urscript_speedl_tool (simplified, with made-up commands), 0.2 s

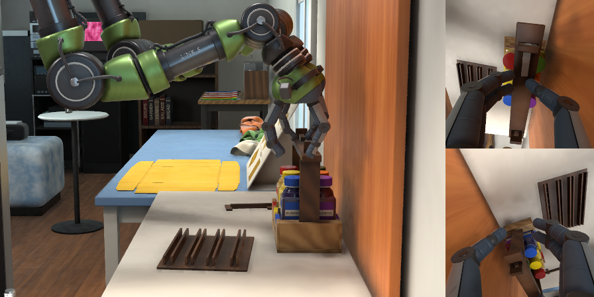R 134 202 1302, -1 100 2, -96 -1 27, 41, tips 0 -30 146, 12 28 147, -12 28 147. L 170 204 1529, -4 100 0, 100 4 -2, 17, tips 0 17 145, 12 -16 146, -12 -16 146. Base. Camera 425, 0 15 99, 100 0 0

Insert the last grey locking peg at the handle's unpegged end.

right: speedl(in_tool([0.002, 0.000, 0.000, 0.00, 0.00, 0.00]), a=5)
right: rq_move(172)
right: set_thumb([0.000, 0.000, 0.000])
right: set_index([0.000, 0.000, 0.000])
right: set_middle([0.000, 0.000, 0.000])
left: speedl(in_tool([-0.001, -0.015, 0.000, 0.00, 0.00, 0.00]), a=5)
left: rq_move(220)
left: set_thumb([0.000, 0.000, 0.000])
left: set_index([0.000, 0.000, 0.000])
left: set_middle([0.000, 0.000, 0.000])
set_base([0.000, 0.000, 0.00])
